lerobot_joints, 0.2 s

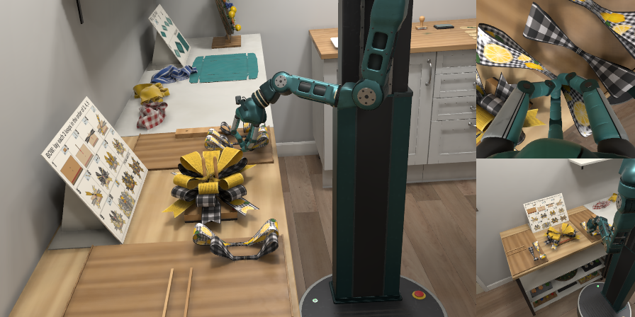R joints 115 2 97 29 -47 145, -54 -420 914, 0 -31 -95, 0 95 -31, 1, tips 0 2 147, 10 6 154, -11 6 153. Torso joints 812. Base. Camera 1574 -379 1633, -90 -3 -42, 0 100 -7
{"j1.pos": 115.2, "j2.pos": 2.1, "j3.pos": 96.6, "j4.pos": 29.0, "j5.pos": -47.3, "j6.pos": 145.4, "grip.pos": 1, "thumb_x.pos": 0.0, "thumb_y.pos": 1.9, "thumb_z.pos": 146.6, "index_x.pos": 10.4, "index_y.pos": 6.0, "index_z.pos": 153.5, "middle_x.pos": -10.7, "middle_y.pos": 6.2, "middle_z.pos": 153.2, "t1.pos": 812.2, "forward.pos": 0.0, "left.pos": 0.0, "turn_left.pos": 0.0}

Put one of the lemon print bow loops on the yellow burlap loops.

{"j1.pos": 115.1, "j2.pos": 2.5, "j3.pos": 100.9, "j4.pos": 27.0, "j5.pos": -51.4, "j6.pos": 148.5, "grip.pos": 13, "thumb_x.pos": 0.0, "thumb_y.pos": 10.9, "thumb_z.pos": 140.4, "index_x.pos": -18.7, "index_y.pos": -11.1, "index_z.pos": 131.3, "middle_x.pos": 18.1, "middle_y.pos": -10.7, "middle_z.pos": 131.3, "t1.pos": 812.2, "forward.pos": 0.0, "left.pos": 0.0, "turn_left.pos": 0.0}
